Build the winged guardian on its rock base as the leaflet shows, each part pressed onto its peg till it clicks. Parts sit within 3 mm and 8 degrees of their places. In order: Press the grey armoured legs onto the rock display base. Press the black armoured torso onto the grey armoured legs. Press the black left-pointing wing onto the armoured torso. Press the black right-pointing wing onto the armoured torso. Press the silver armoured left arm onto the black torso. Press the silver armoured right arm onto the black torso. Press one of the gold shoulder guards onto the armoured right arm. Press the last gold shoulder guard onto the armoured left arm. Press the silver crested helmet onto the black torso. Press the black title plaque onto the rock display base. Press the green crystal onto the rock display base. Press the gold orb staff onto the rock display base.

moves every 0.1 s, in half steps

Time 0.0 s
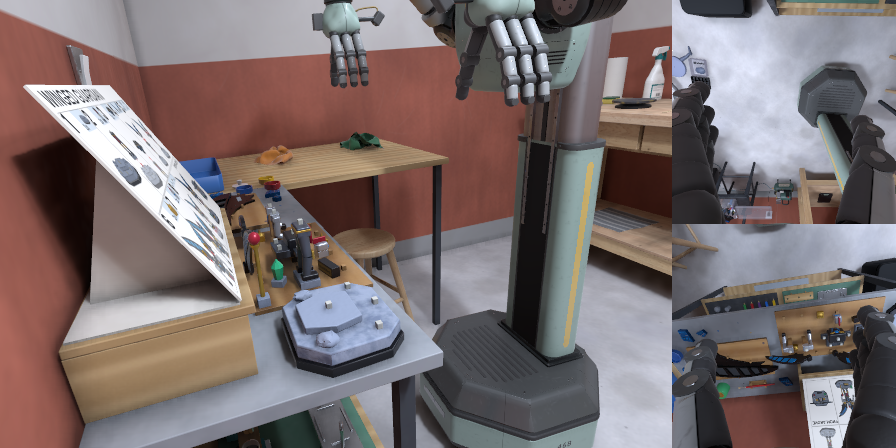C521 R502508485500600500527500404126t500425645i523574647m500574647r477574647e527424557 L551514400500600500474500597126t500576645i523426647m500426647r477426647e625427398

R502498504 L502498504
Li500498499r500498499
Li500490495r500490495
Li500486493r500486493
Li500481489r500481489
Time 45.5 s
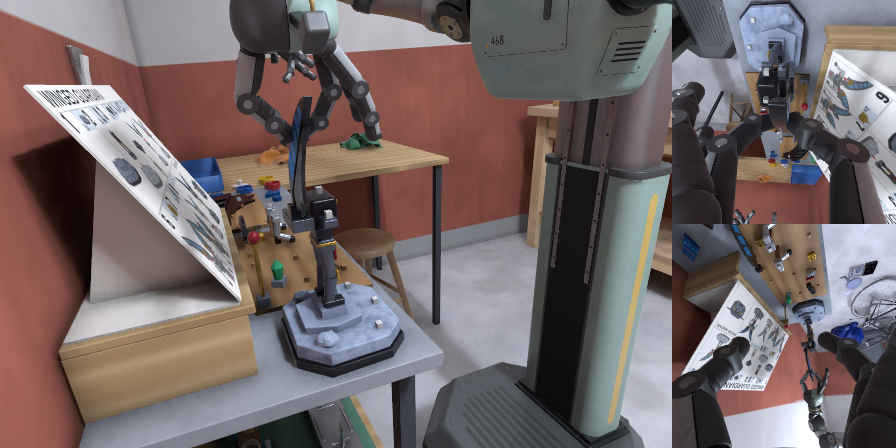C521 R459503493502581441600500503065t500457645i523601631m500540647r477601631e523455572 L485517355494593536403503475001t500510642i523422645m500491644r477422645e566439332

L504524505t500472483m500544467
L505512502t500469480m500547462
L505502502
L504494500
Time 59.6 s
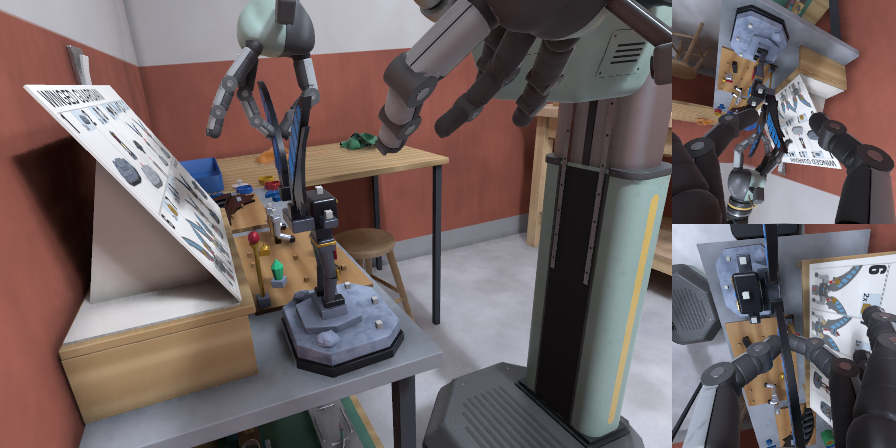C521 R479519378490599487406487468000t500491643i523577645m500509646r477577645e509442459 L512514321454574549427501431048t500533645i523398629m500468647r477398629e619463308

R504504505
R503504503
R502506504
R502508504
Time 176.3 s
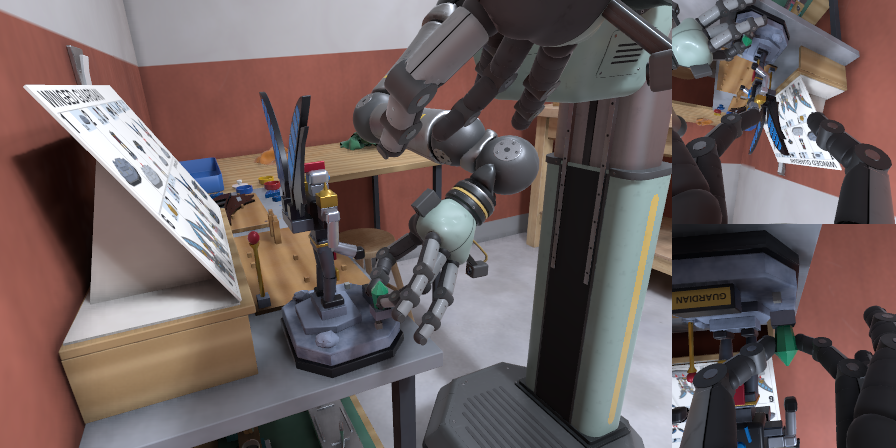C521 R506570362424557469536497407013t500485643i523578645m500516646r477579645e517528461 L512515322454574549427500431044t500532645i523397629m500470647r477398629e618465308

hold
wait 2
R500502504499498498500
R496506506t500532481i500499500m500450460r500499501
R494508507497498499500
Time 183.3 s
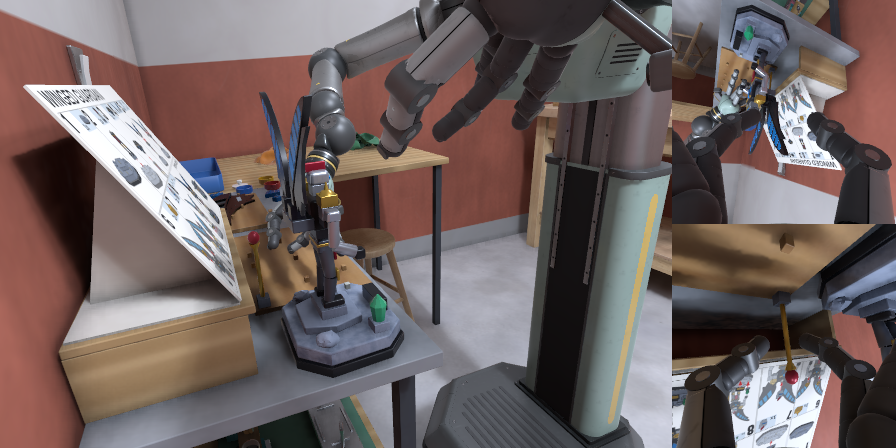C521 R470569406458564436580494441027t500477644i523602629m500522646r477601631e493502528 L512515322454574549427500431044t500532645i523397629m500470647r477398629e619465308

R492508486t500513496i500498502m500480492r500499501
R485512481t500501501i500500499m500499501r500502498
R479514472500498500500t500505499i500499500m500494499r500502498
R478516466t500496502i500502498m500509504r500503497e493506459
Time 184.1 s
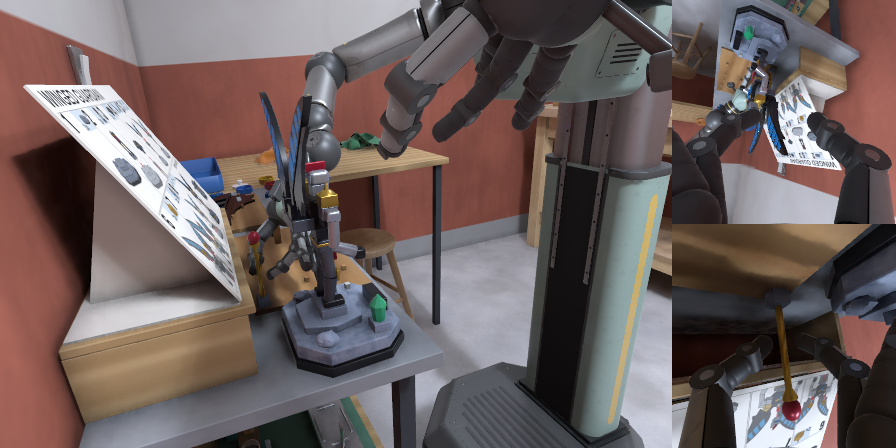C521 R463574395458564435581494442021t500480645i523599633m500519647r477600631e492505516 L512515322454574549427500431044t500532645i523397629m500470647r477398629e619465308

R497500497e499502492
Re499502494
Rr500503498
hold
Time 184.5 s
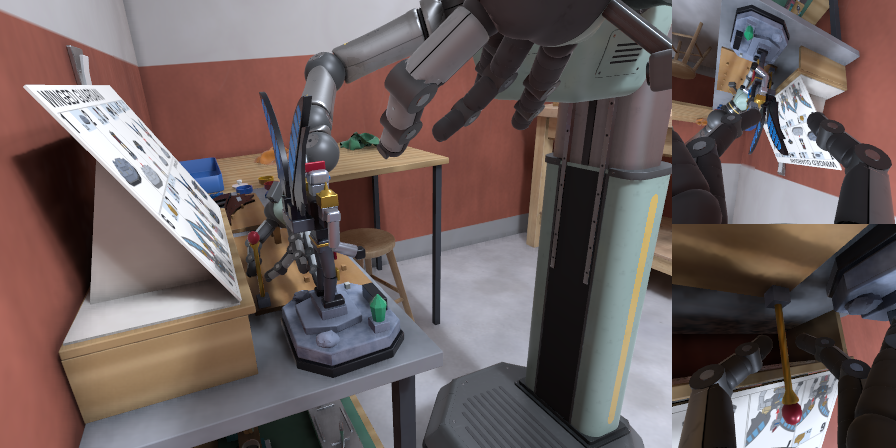C521 R462574394458564435581494441022t500480645i523599633m500519647r477600632e491505516 L512515322454574549427500431044t500532645i523397629m500470647r477398629e619465308

Rt500502500m500498500
R500500500t500505500m500495500
R497500499m500495500r500501499
Rt500505500m500495500
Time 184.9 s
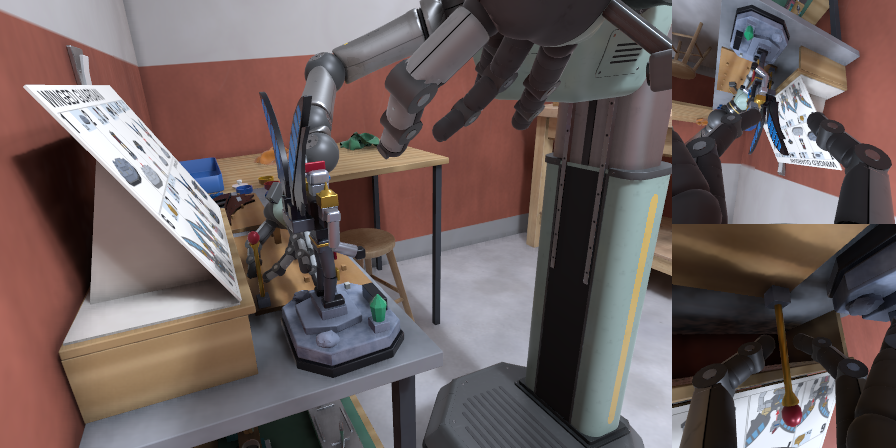C521 R462575394458564435581494441015t500483645i523599633m500515647r477602629e491505515 L512515322454574549427500431044t500532645i523397629m500470647r477398629e619465308

Rt500505500m500495500
Rt500505500m500495500
Rt500505500m500494500
Rt500505500m500494500
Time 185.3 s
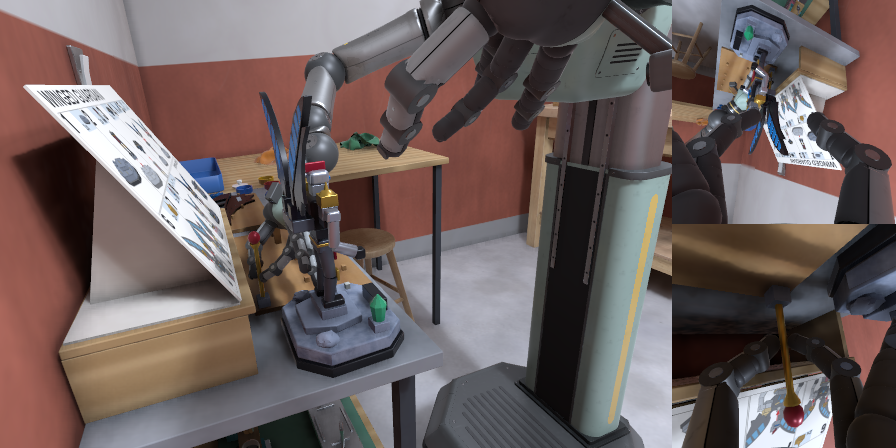C521 R462575394458564435581494441005t500488645i523599633m500510647r477603629e491505515 L512515322454574549427500431044t500532645i523397629m500470647r477398629e619465308

Rt500505498i500504497m500491496r500499501
Rt500516492i500501499m500474485r500495504
Rt500526484i500497502m500462472r500494505
Rt500528482i500494505m500460469r500494505
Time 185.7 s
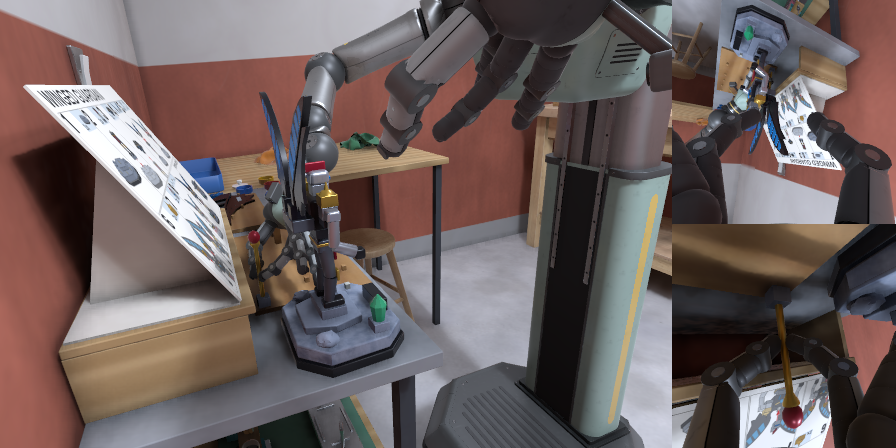C521 R462575394458564435581494441001t500490645i523599632m500508646r477599632e491505515 L512515322454574549427500431044t500532645i523397629m500470647r477398629e619465308

Rt500529482i500494505m500459469r500494505
Rt500528483i500494505r500494505
R503496501i500494504r500493505
R501490502r500493504
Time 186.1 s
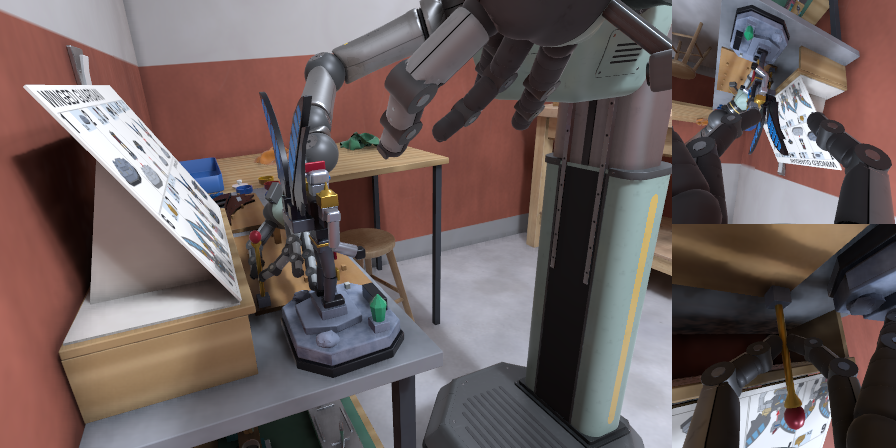C521 R462575394458564435581494441000t500490644i523591638m500508646r477592638e491505515 L512515322454574549427500431044t500532645i523397629m500470647r477398629e619465308

R502484504i500497502r500496503
R506476508i500495503r500495503
R512472512
R524472524r500499501
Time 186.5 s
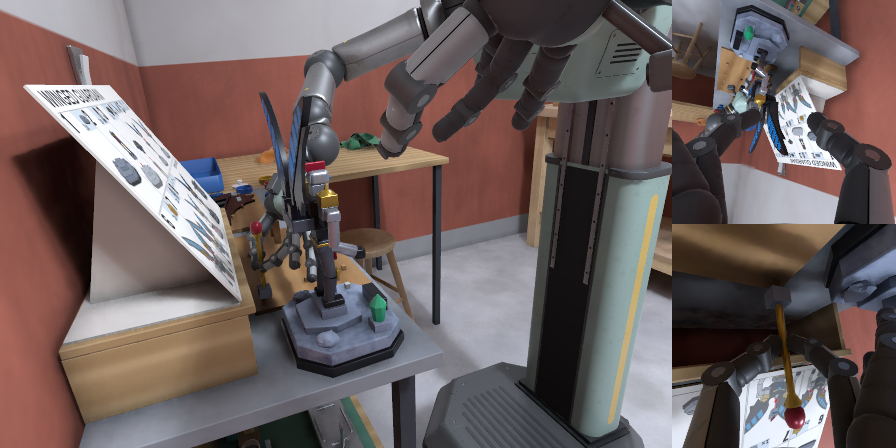C521 R463570395458564435581494441000t500490644i523586642m500508646r477585642e491503517 L512515322454574549427500431044t500532645i523397629m500470647r477398629e619465308

R539476537i500497501r500499501
R553478549e505486546
R565478556499500498500i500497501r500502498
R575478554i500496502
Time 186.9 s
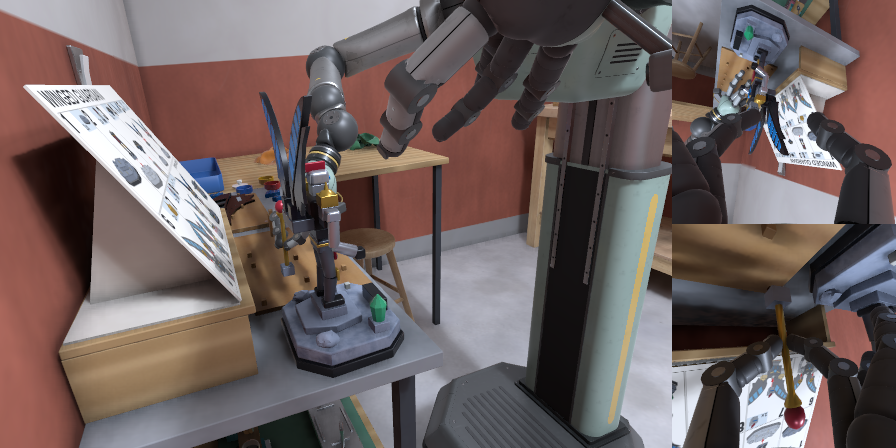C521 R473566404458564435581493441000t500490644i523583643m500508646r477585643e492500527 L512515322454574549427500431044t500532645i523397629m500470647r477398629e619465308

R582478546i500495502
R580478527
R569480502e495500489
R556484473e485502456
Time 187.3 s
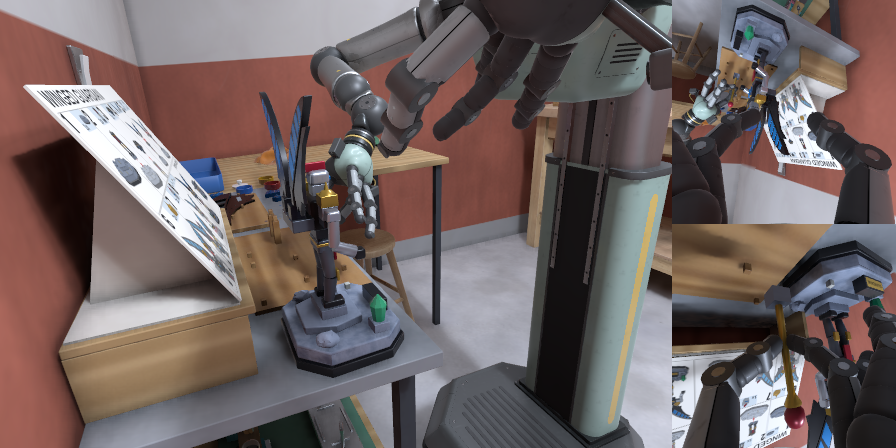C521 R490561410459564435581493442000t500490644i523578645m500508646r477583643e494501531 L513515322454574549427500431044t500532645i523397629m500470647r477398629e619465308

R539490450e482506431
R526496436e482510418
R514498430e488512415
R507504442e494512434
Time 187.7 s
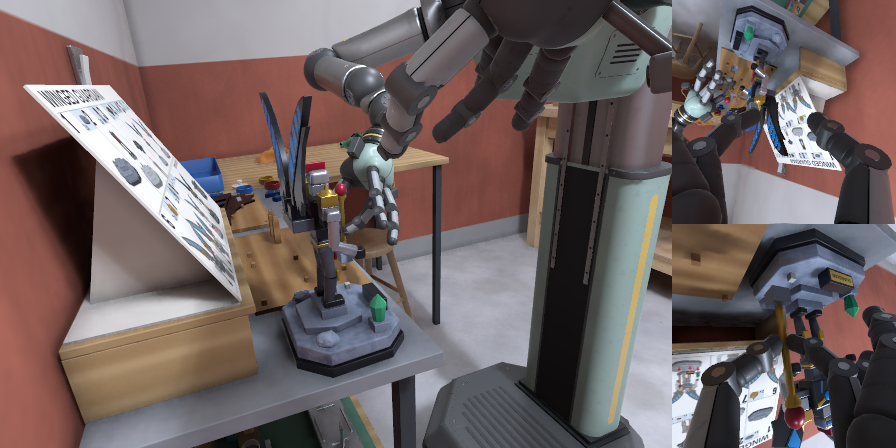C521 R496560397458564435581493441000t500490644i523577645m500508646r477583643e491503515 L512515322454574549427501431044t500532645i523397629m500470647r477398629e619465308

R503510459e499510454
R502514479
R500512496
R501506502
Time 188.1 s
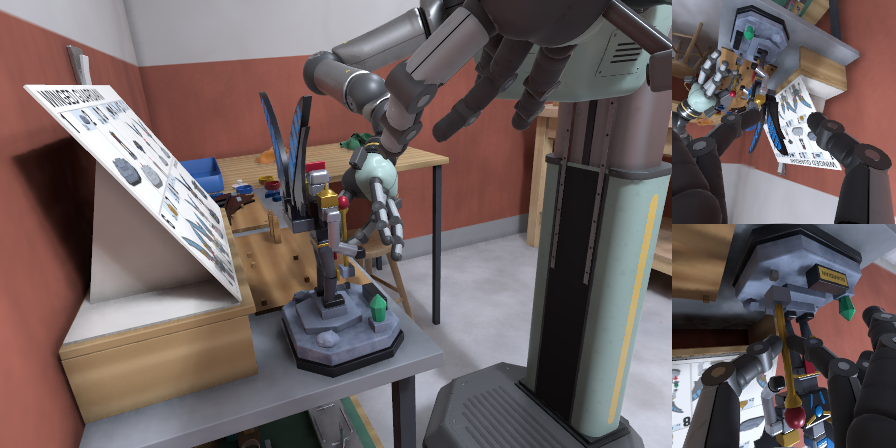C521 R496563391459564435581493441000t500490644i523577645m500508646r477583643e491505509 L512515322454574549427500431044t500532645i523397629m500470647r477398629e619465308

hold
hold
hold
R501502502
R499506503499502498500
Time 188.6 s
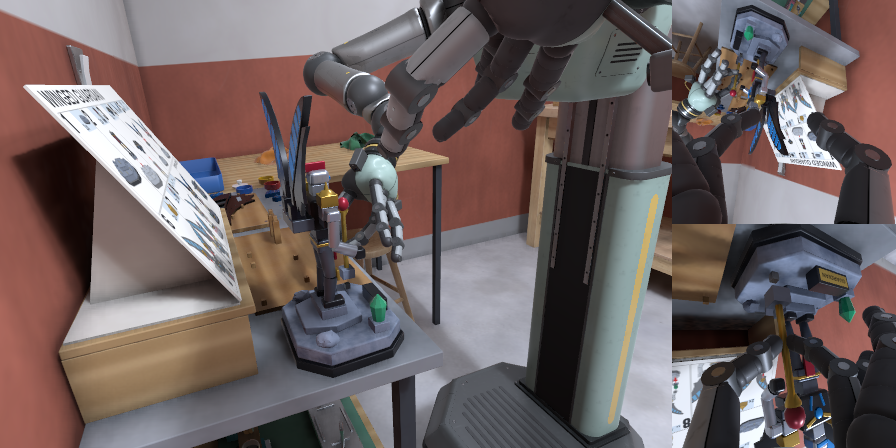C521 R496564391459564435581493442000t500490644i523577645m500508646r477583643e491505509 L512515322454574549427500431044t500532645i523397629m500470647r477398629e619465308

R499508503498504496500
R499508503497504497500
R501510502
R502510504
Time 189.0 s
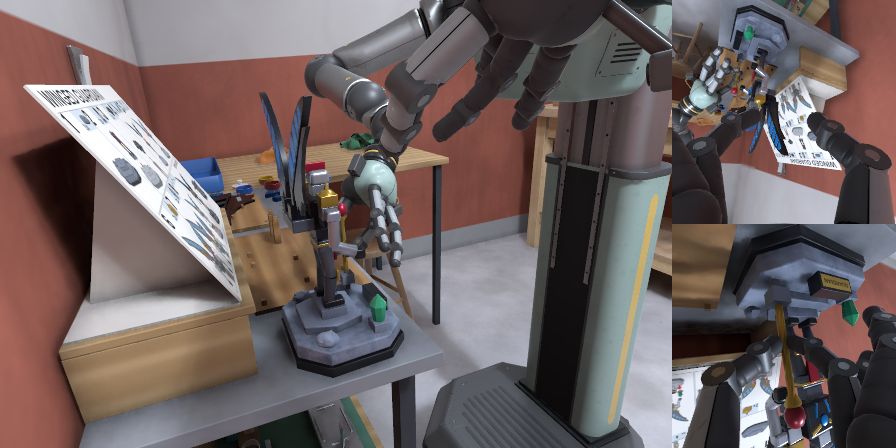C521 R496566391458564435579491440000t500490644i523577645m500508646r477583643e492506510 L512515322454574549427500431044t500532645i523397629m500470647r477398629e619465308

R502510504
R502510504
R501506502
R501502502
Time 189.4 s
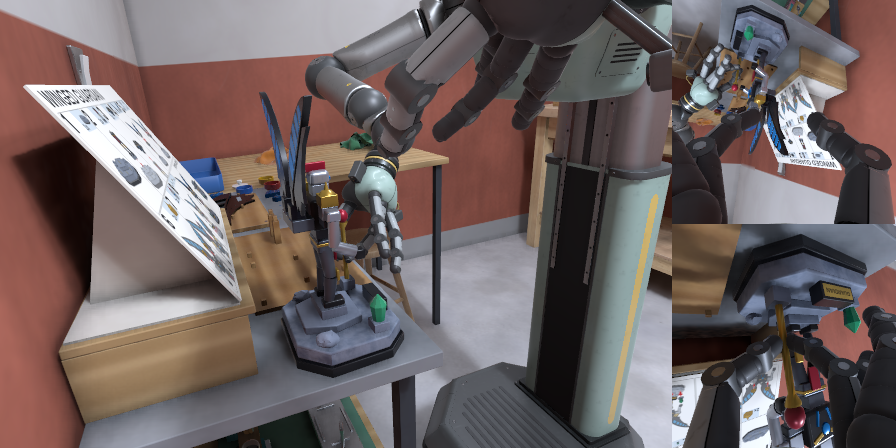C521 R496568391458564435579491440000t500490644i523577645m500508646r477583643e492507510 L512515322454574549427500431044t500532645i523397629m500470647r477398629e619465308

hold
hold
Rt500520489m500468480r500504498
Rt500506498m500490496r500501499
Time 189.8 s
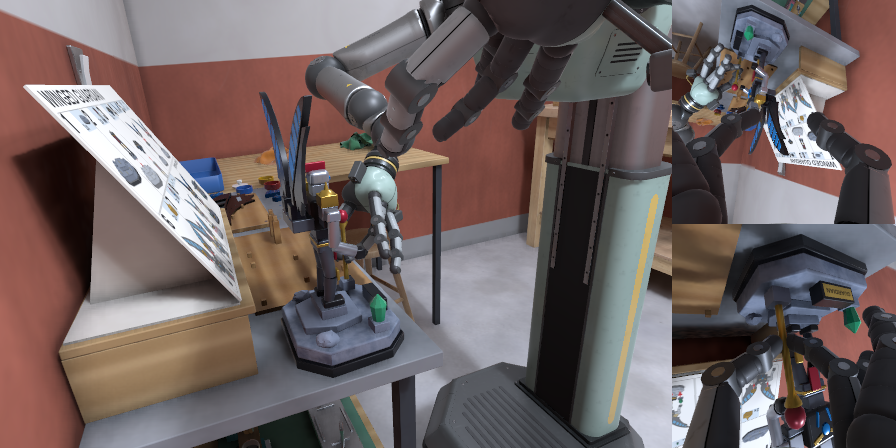C521 R496568391458564435579491440000t500490644i523577645m500508646r477584643e492507510 L512515322454574549427500431044t500532645i523397629m500470647r477398629e619465308

Rt500499500m500500501r500499500
Rm500500499r500499501
Rt500499499m500500499
Rm500500499
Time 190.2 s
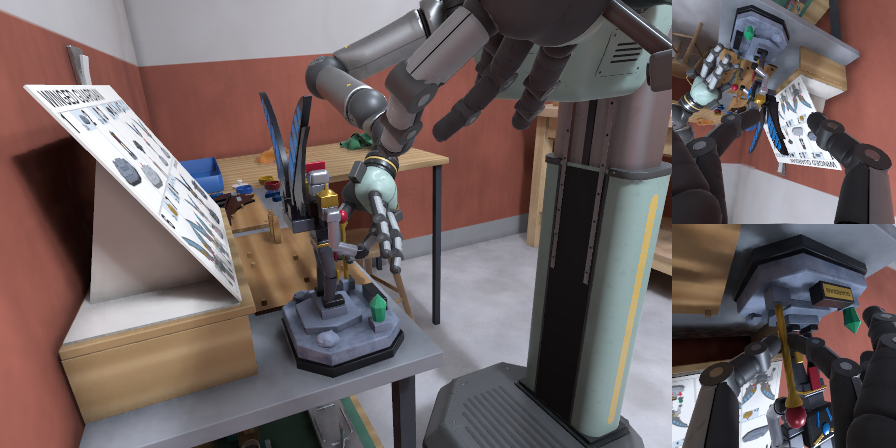C521 R496568391458564435579491440005t500488644i523577645m500511647r477584643e492507510 L512515322454574549427500431044t500532645i523397629m500470647r477398629e619465308

Rt500497500i500505498m500503500r500503499
Rt500494501i500512494m500505500r500509494
Rt500494501i500514492m500505500
Rt500497501i500513492m500503500r500511492
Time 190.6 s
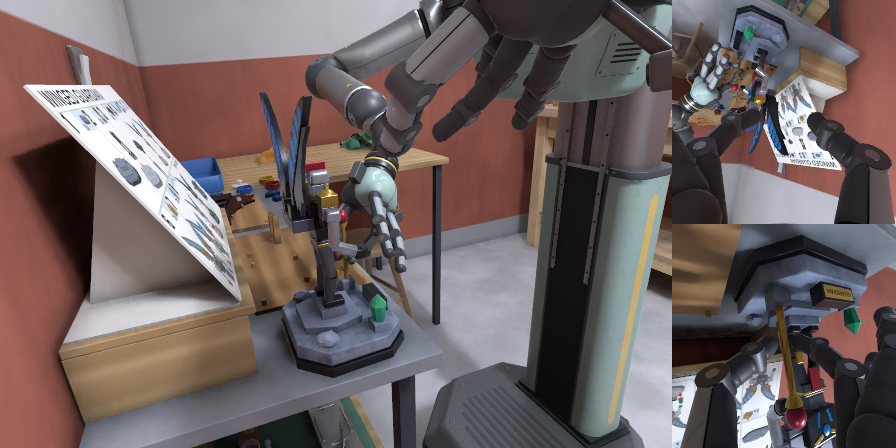C521 R496568391458564435579491440014t500484645i523587640m500515647r477589640e492507510 L512515322454574549427500431044t500532645i523397629m500470647r477398629e619465308

Ri500512491m500501500r500508494
R501506502i500510493
R501514502i500507494r500505496
R502524504i500504497r500506494
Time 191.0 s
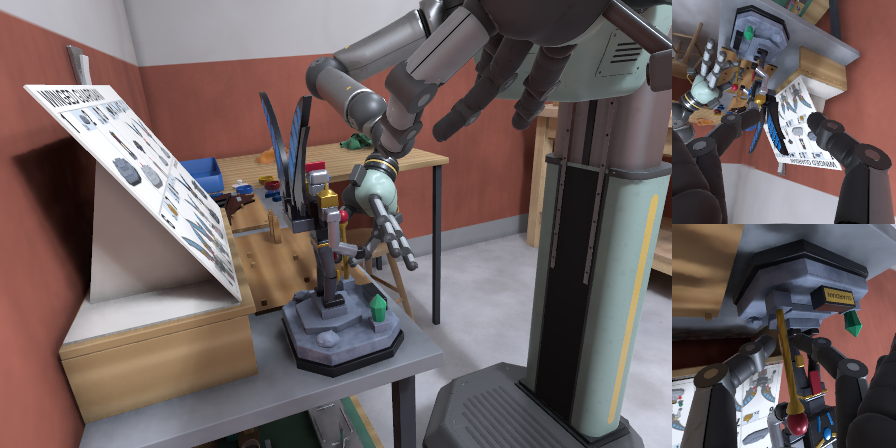C521 R496570391458564435579491440016t500483645i523602630m500516647r477597634e492508510 L512515322454574549427500431044t500532645i523397629m500470647r477398629e619465308

R502528504i500501499
R502524504i500503497r500503497
R501516502i500502498r500502498
Ri500502498
